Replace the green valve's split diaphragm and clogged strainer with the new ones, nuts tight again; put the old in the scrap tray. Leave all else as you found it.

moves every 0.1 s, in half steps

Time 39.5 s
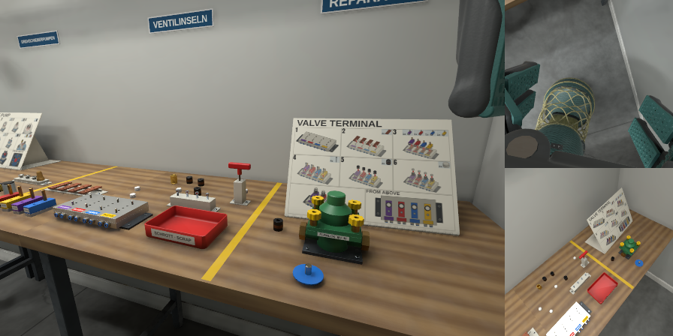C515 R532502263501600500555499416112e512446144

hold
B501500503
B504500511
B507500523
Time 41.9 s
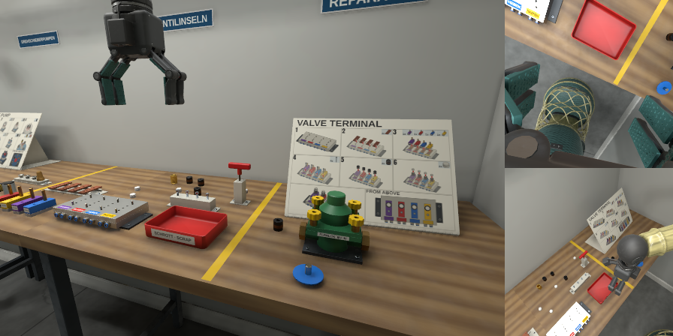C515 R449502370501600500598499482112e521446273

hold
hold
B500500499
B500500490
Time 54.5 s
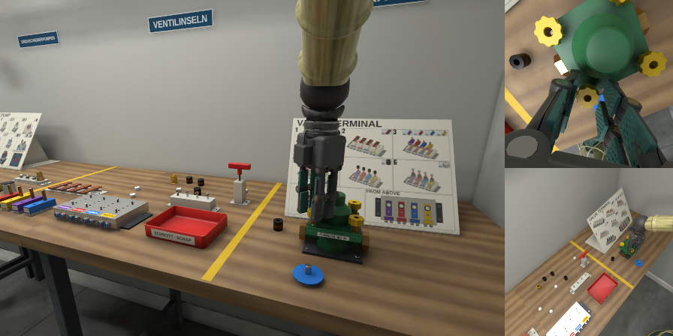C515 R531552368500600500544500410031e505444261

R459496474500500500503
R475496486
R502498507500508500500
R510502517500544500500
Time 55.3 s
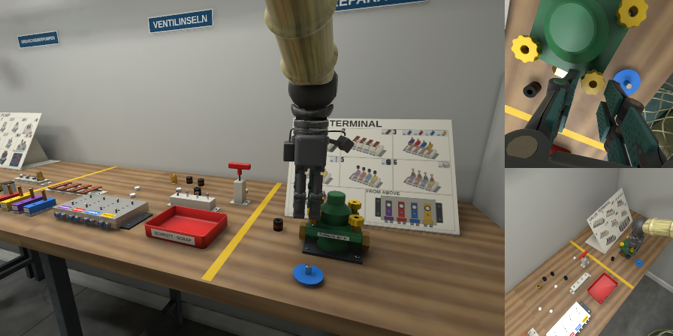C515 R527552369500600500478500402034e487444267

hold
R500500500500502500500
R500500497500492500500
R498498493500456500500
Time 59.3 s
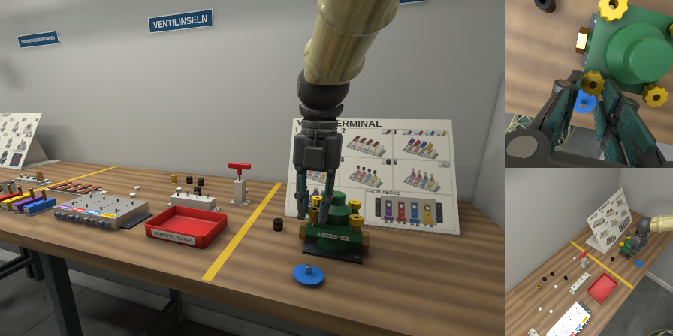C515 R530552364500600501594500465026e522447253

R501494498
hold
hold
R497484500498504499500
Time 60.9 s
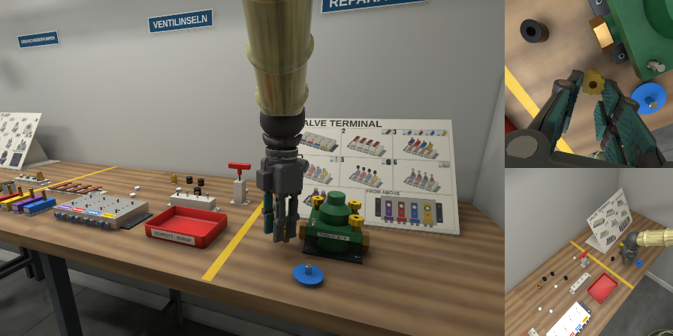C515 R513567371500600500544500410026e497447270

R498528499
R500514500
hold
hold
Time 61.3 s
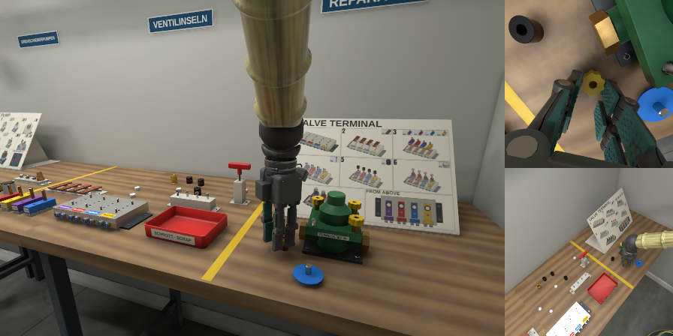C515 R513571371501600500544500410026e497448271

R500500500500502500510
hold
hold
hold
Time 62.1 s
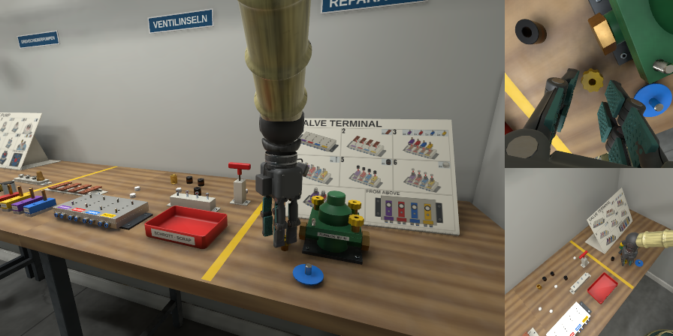C515 R514566371501600500543500410036e496447269

R530410507
R546400512e526488472
R561402516e536496479
R578422519e540506493
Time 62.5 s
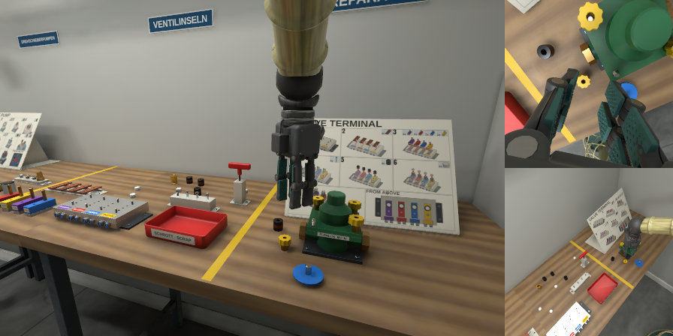C515 R523545374501600500543500410036e501444263

R589450522e544520508
R606480525e554532521
R615504526500498500500e560544530
R611524526
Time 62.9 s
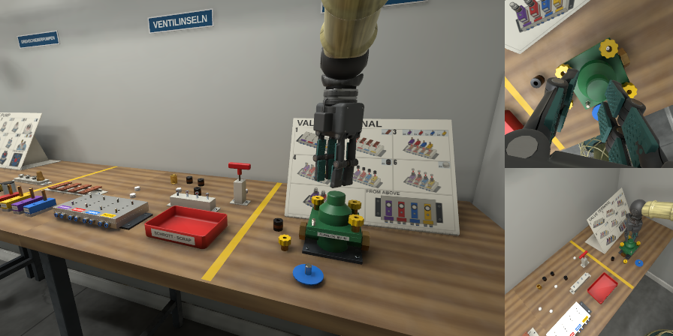C515 R545539379500600500544500410036e512451267

R595538524500500500500
R564550515
R531558508
R510548503
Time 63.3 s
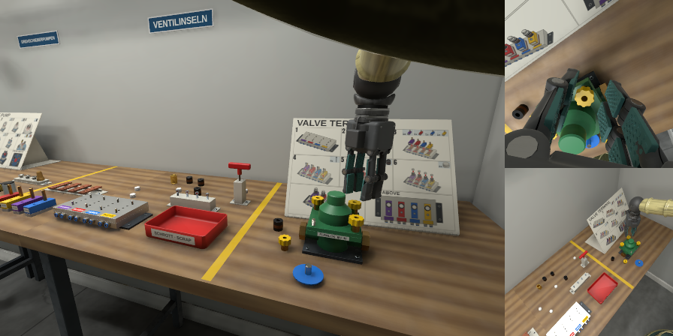C515 R560549382499600500544500410036e521460273

R502534501
R500518500
hold
hold
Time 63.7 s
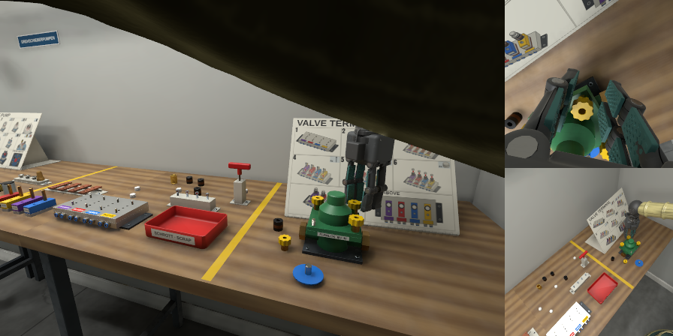C515 R561553382500600500544500410036e522461274

hold
R498500499500500500483
hold
hold
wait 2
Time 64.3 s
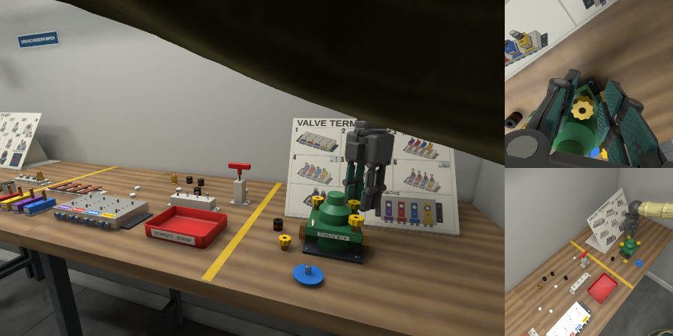C515 R560553383500600501544501410027e522461274

hold
R502498497500494500500
R499498502500464500500
R494498505500430500490
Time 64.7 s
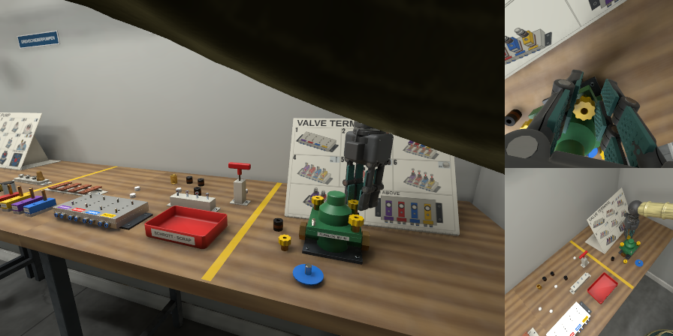C515 R560553383500600501553501415026e523461274

R491498506500412500500
R492498504500422500510e538514489
R498498499500484500508e514502495
R506498492500552500503
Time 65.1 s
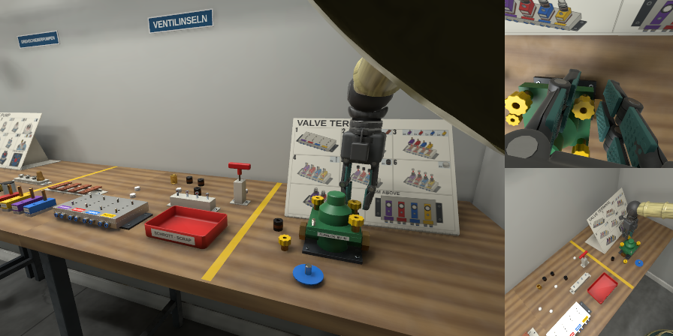C515 R559553384500600500583500445035e529463272

R506498492500580500500
R506498489498580499500
R492500481500552500500
R477500478
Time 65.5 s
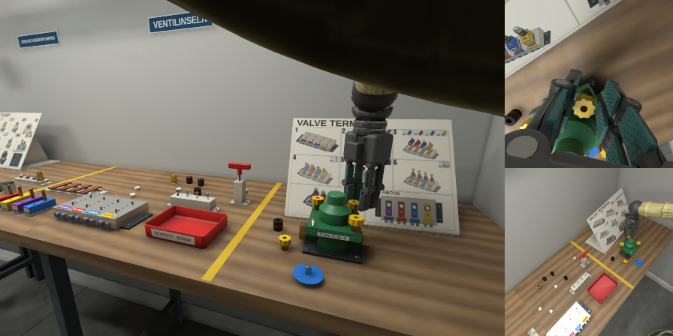C515 R559553382500600501545501410031e521459273

R477498490
R491498508
R518500523
R541502526
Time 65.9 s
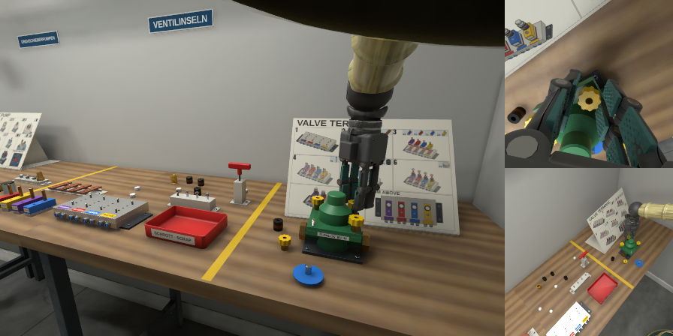C515 R558553382500600500544500410031e520459274

R536502512500500500500e524522508
R516502492
R481496476
R456494472
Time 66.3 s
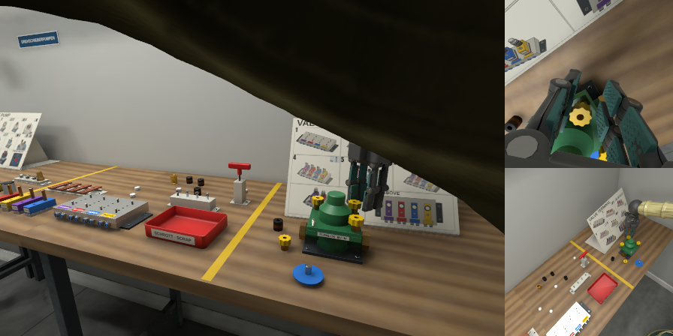C515 R561554383500600501543501410031e522460274

R461494486
R486494505
R522500521
R542502524
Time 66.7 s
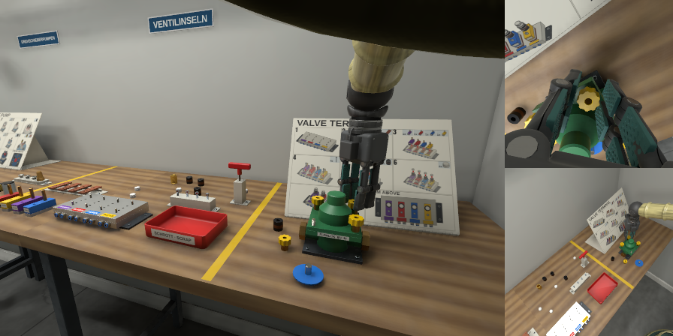C515 R558553382500600500543500410030e520460274

R534502511
R513502492
R480496477
R456494472
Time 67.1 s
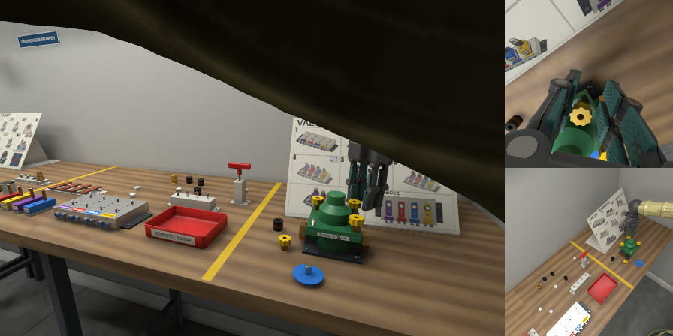C515 R561554383500600501543501410031e522460274

R461494486
R486496505
R520500520
R542502524
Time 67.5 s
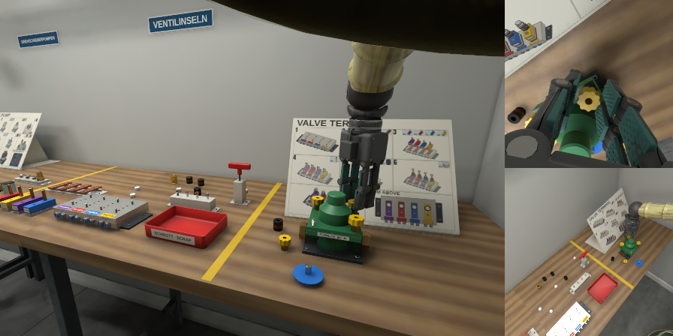C515 R558553382500600500543500410030e520459274

R536502512
R513502492
R480496477e497478478
R456494472
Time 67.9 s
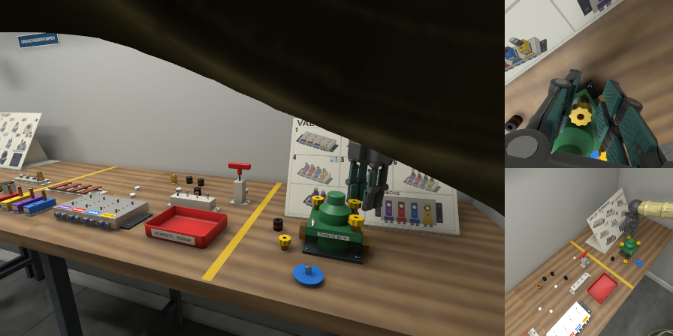C515 R561553383500600501543501410031e522460274

R462494484
R485496504
R520498520
R544502525
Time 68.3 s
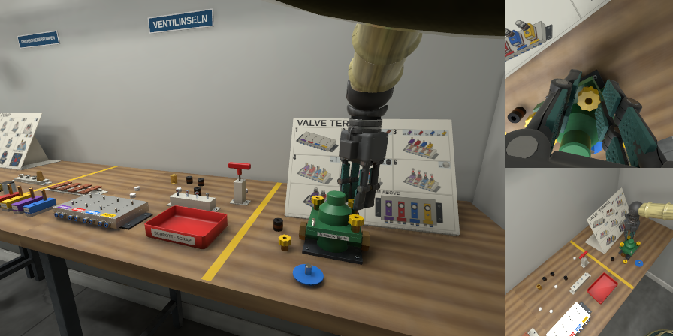C515 R558553382500600500543500410030e520459274

R534502511
R512502491
R480496477
R458494473
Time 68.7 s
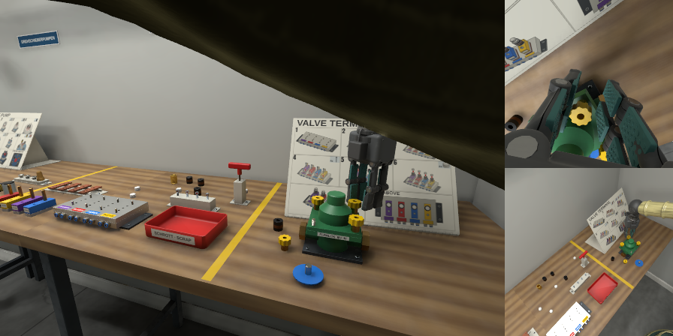C515 R561553383500600501543501410031e522460274

R461494486
R485494504
R520498520
R541504526
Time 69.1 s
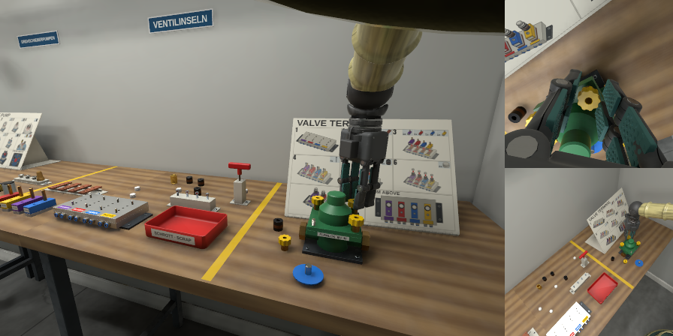C515 R558552382500600500543500410030e520459274

R530504520
R510502510
hold
hold
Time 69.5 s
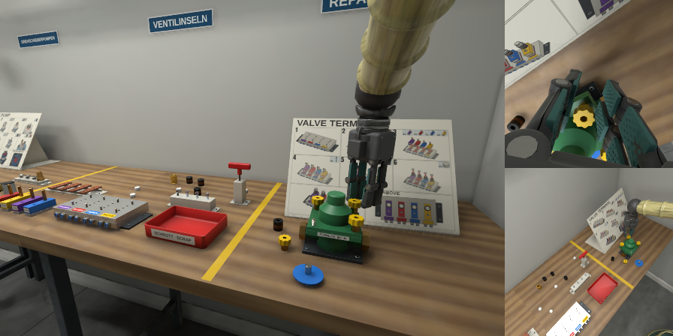C515 R562553385500600500544500410030e522463276

R502498494
R500498483
R479498474
R458498473
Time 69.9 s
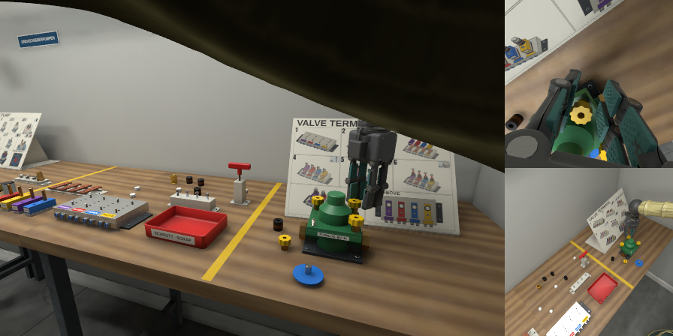C515 R561553383500600501544501410031e521460274

R464498485e488484486
R486498505
R522500521
R541502526
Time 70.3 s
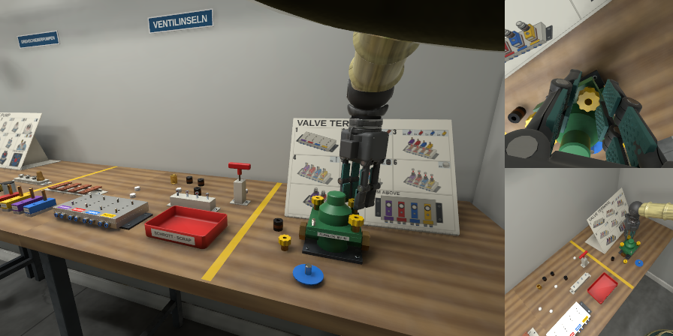C515 R558552382500600500543500410030e521460274

R533500512
R513500492
R480498477
R456496472
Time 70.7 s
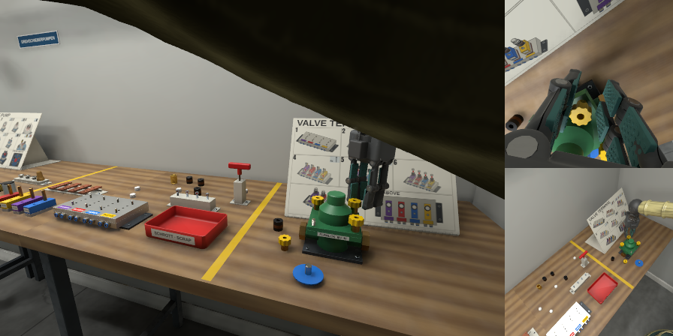C515 R561553383500600501543501410031e522460274

R461496486
R486496505
R520500520
R542502524
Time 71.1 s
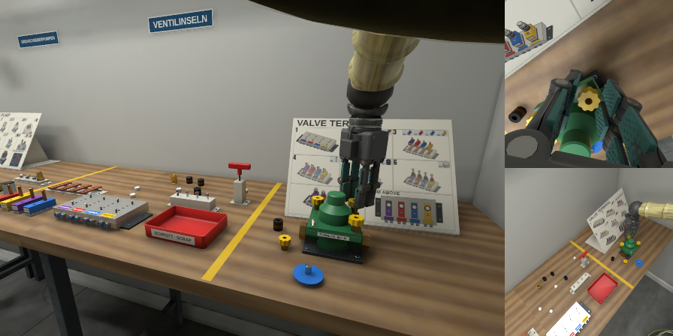C515 R558552382500600500543500410030e520459274

R536502512
R513502492
R478498476
R456494472
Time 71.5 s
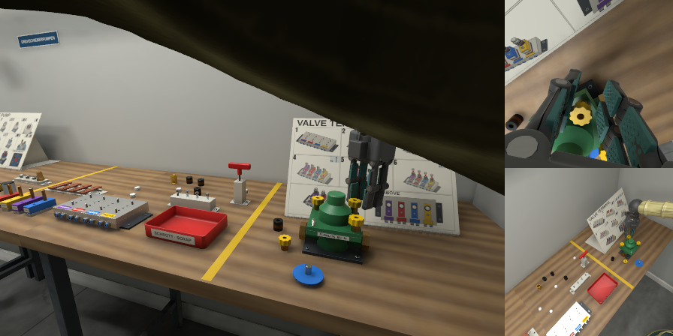C515 R561553383500600501543501410031e521460274

R464494485
R486496505
R520500520
R539502524499500502504
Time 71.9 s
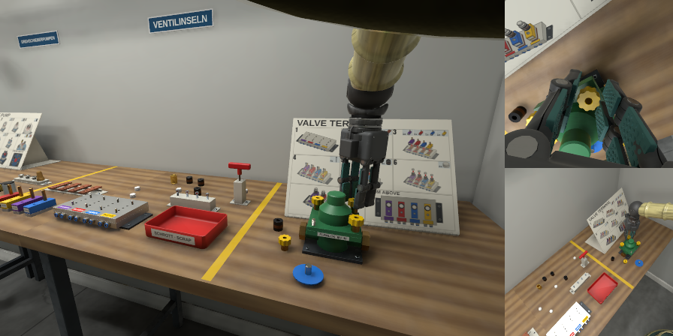C515 R558552382500600500543500410030e520459274

R523502512500500500500e520516507
R499502492500506500500e502494491
R490496480500542500500e475482494
R496496482500580500500e455482506
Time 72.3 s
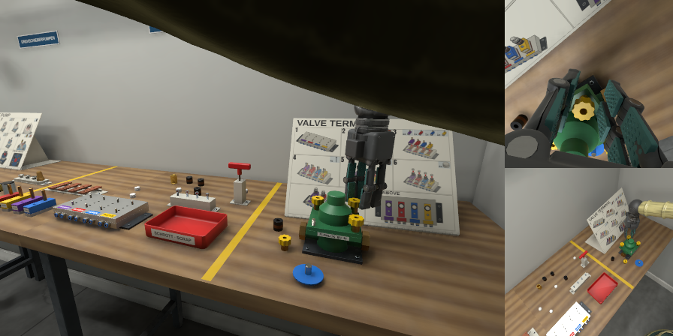C515 R560552382499600500531500405034e520460274

R500502487498598499500e445484514
R500500487498594499486
R499496492500558500500
R501498496500520500500
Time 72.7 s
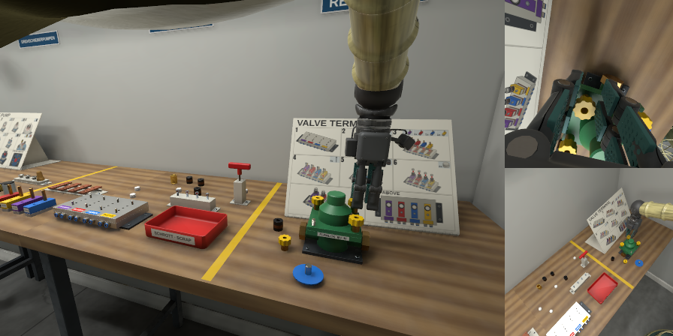C515 R560552379500600501470500404027e510457277

R500500500
R500500500498492499500
R501500506500456500500
R500498513500418500490
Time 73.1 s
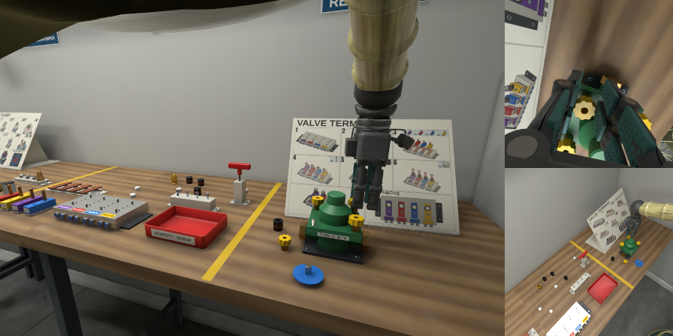C515 R560552380500600500482500402026e512457277

R499498514500402500500
R496498515502398501500
R493498512502398501500e559518482
R492498511502400501500e556518482
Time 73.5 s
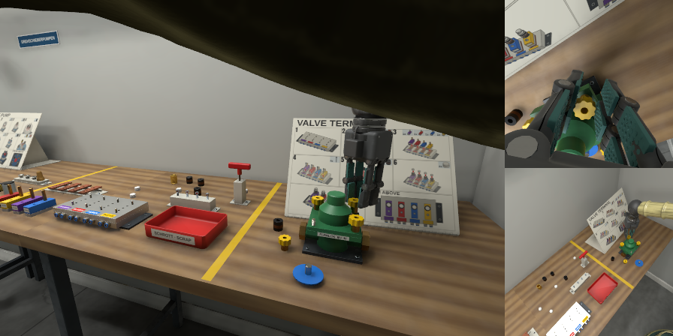C515 R560552383501600500555499416026e523461274

R488498509502400501500e552518484
R489496504502406501500
R494494501500440503500
R498492499
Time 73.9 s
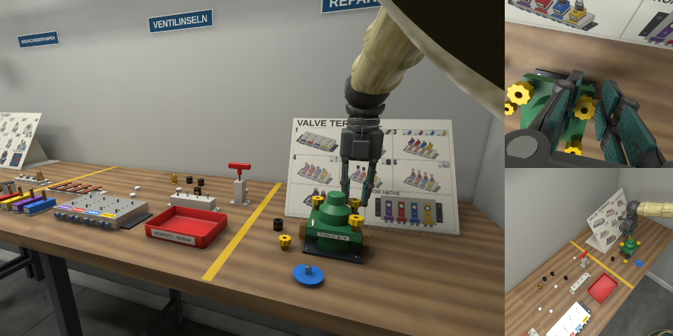C515 R558552385501600500594499465026e531464271

hold
R502492497
hold
R502492497
R502492497500500500510
R502496497500500500508
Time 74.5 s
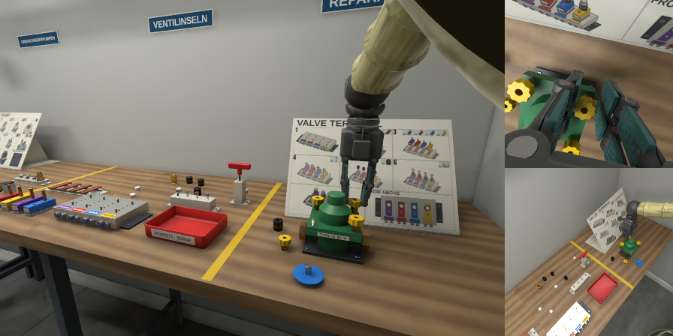C515 R558552385501600500594499466026e531464271

R501498498499508502500
R504504498499544502500
R508504496500582500500
R507500490500598500500
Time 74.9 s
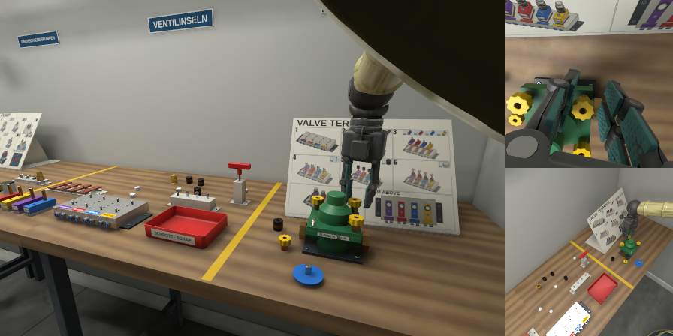C515 R559552384500600500579500438034e527462272

R508496486500600500500
R508500486500602500500e456484509
R504500485498600499500e456486512
R501500486497600500500e448486516
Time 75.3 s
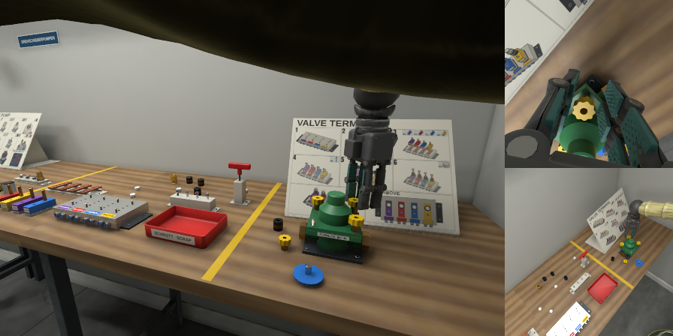C515 R561552381500600500514500401034e517459275

R498498486500594500486e445488516
R499500492500558500500e466494509
hold
hold
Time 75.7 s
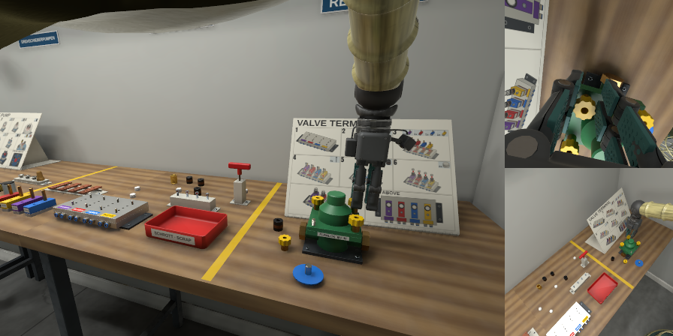C515 R560552379500600501469500405027e510457277

R502498501498492499500
R502498507500456500500
R502498511500418500490
R499498514502402501500
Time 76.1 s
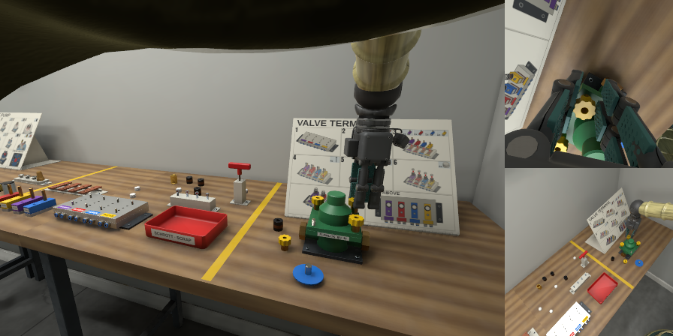C515 R560552381500600500499500400026e514458276

R496498515502398501500
R495498514501398498500
R490498513501398498500e552518484
R487498510502398501500
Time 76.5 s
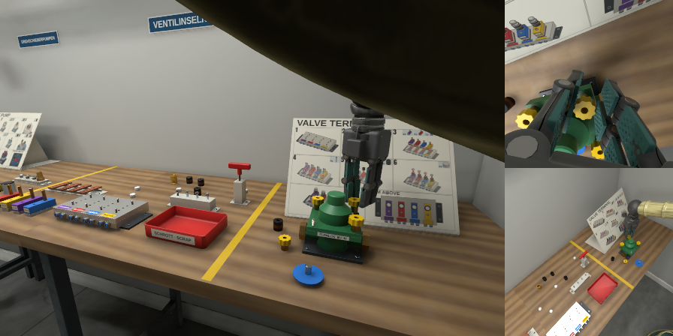C515 R559552384501600500569500428026e525462273

R490498507502406501500
R492496504500442500500
R497494500500480500500
hold
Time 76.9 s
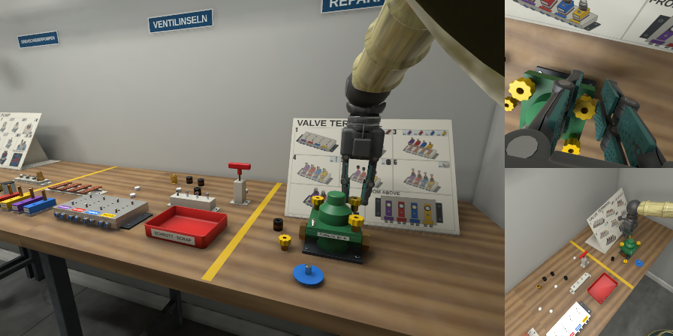C515 R558551385500600500594500466026e531464271

hold
hold
R501484498498502499500
R506468499500508500500
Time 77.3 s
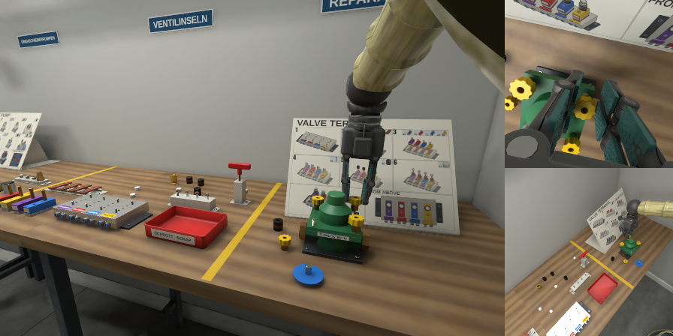C515 R558550385500600500594500465026e531464271

R514470498500524500500
R524482495500538500500
R528498496500544500500
R529512494498546499500
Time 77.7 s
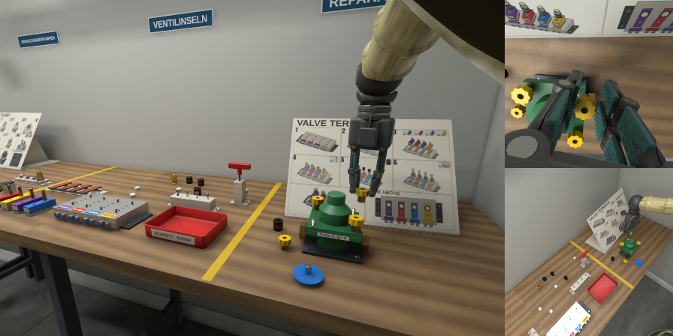C515 R563546384500600501582501443026e529463271

R529530494498548499500
R531546496500548500500
R531566496500546500500e508518516
R528578493500542500500e511522518
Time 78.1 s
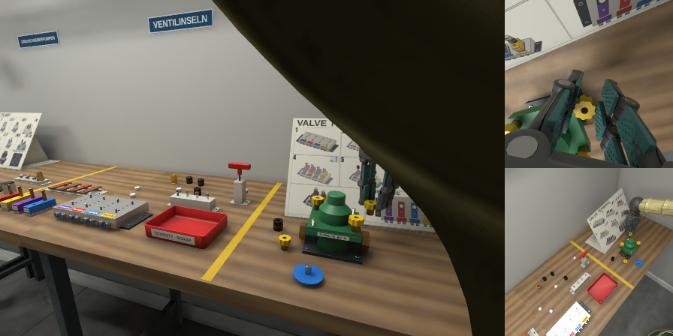C515 R569556383500600500557500418026e529466274

R518572496501530498500e507520518
R508558499500516497500
R503540500
R500528500500502500500
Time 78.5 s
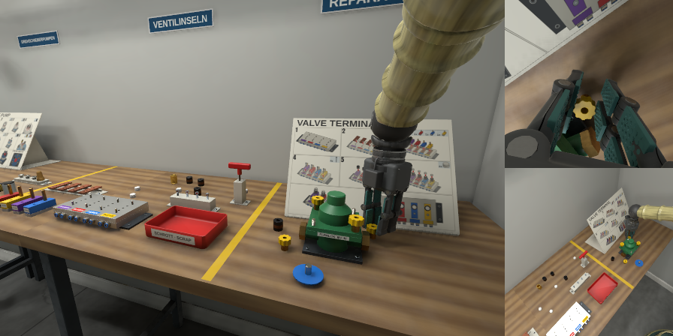C515 R572569383500600500544500410026e530470278

R500514497
hold
R500500500
hold
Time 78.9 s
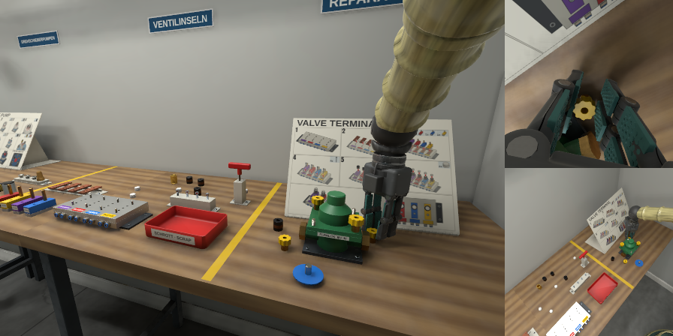C515 R572571382500600500544500410026e531470278

R500500500500500500510
hold
hold
hold
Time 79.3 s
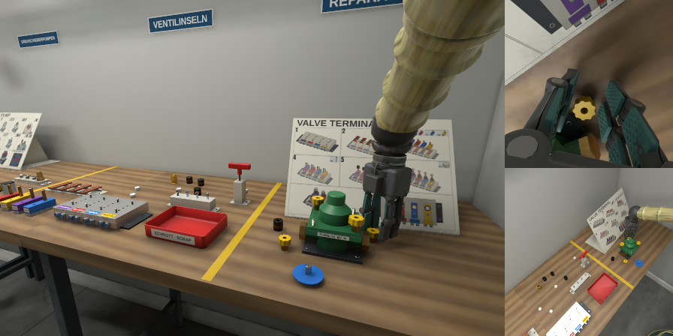C515 R572571382500600500544500410036e531470278

R499496502
R499480502
R497460498500496500500
R492434491500486500500
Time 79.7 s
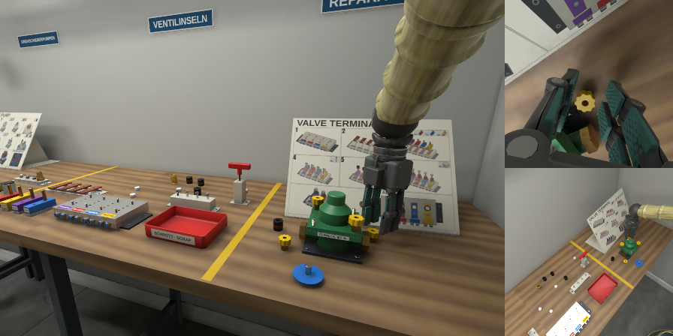C515 R572565382500600500546500411036e530469277

R488418486500474500500
R483422480500462500500
R478436476500452500500
R478450473500450500500
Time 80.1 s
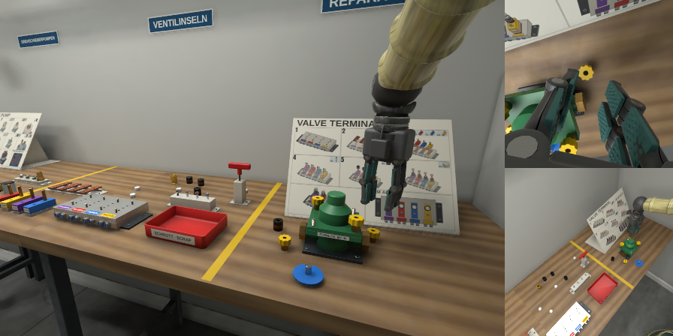C515 R568549377500600500571500429036e530461269

R476456472500450500500e518476453
R476462472500448500500
R478468473499448502500
R478470473499450502500
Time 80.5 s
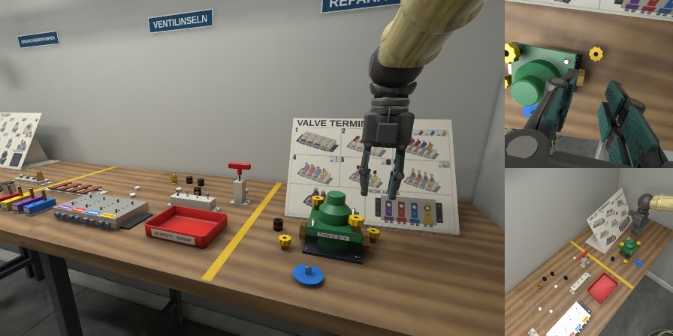C515 R563542371500600500593500462036e533456259

R475474474500450500500
R476480472502450501500
R476490472500448500500
R478502473499448502500
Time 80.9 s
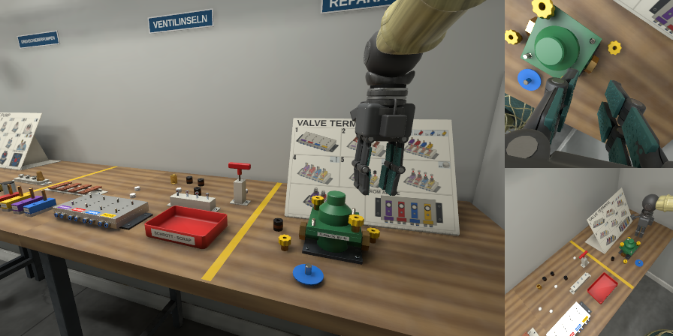C515 R558538365501600500600499500036e536454250

R476512475499450502500e531506468
R476524472500450500500
R478536473500452500500
R481546478500462500500
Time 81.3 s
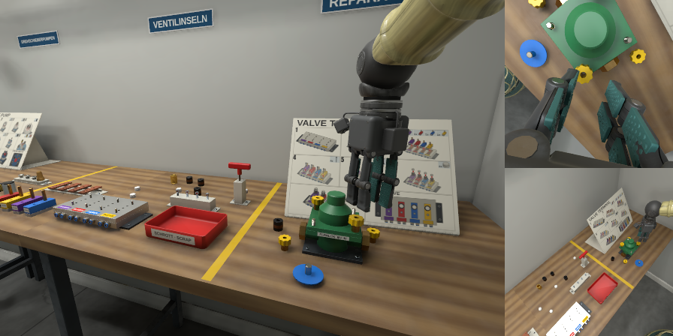C515 R553545359500600500593500536036e543455244

R485552486500474500500
R493544492499488502500
R497528498499496502500
R500514500
